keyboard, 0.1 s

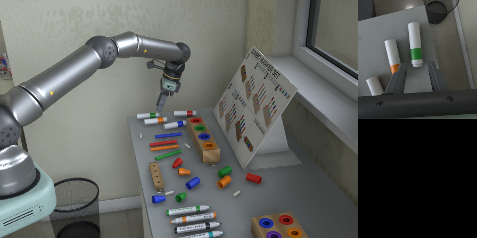R -91 711 1504, -37 93 -3, -6 0 100, 36. Base. Camera 763, -1 46 89, 100 2 0

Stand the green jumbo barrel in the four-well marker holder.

> a2 f4
